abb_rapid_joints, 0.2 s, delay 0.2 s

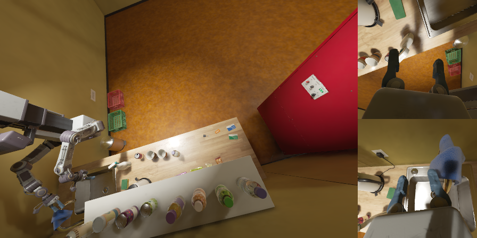R joints 125 25 60 81 43 5 138, 600 -140 396, 78 16 -60, 21 -98 0, 42. L joints 152 0 27 86 28 -65 140, 429 113 391, 2 -2 -100, -63 -78 1, 72. Torso joints 664. Base. Camera 574 1014 1308, -38 -8 -92, 26 95 -18
T_ROB_R: MoveAbsJ [125.3,25.2,59.5,81.1,42.6,4.7,138.3], vmax, fine, tool0;
T_ROB_R: g_MoveTo 41.7;
T_ROB_L: MoveAbsJ [151.9,-0.2,27.3,85.6,27.9,-64.8,139.8], vmax, fine, tool0;
T_ROB_L: g_MoveTo 72.0;
Set_torso [664.1];
Set_base [0.0,0.0,0.0];

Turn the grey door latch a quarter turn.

T_ROB_R: MoveAbsJ [139.8,45.2,61.2,109.4,50.2,7.3,141.5], vmax, fine, tool0;
T_ROB_L: MoveAbsJ [151.9,-0.3,27.3,85.7,27.9,-64.8,139.8], vmax, fine, tool0;
Set_base [0.0,0.2,0.0];
